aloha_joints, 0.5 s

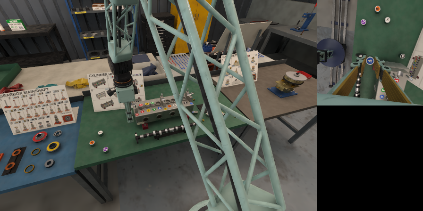R joints -17 33 119 2 28 104, 651 196 999, 0 2 -100, 100 1 0, 30. Torso joints 186. Base. Head -16 43. Camera 59 187 1621, 70 -20 -68, -27 -96 0
[-0.296, 0.581, 2.079, 0.039, 0.481, 1.822, 0.17, 0.186, 0.000, 0.000, 0.000, -0.279, 0.753]

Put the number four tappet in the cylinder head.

[-0.120, 0.561, 1.943, -0.002, 0.640, 1.683, 0.12, 0.186, 0.000, 0.000, 0.000, -0.279, 0.753]
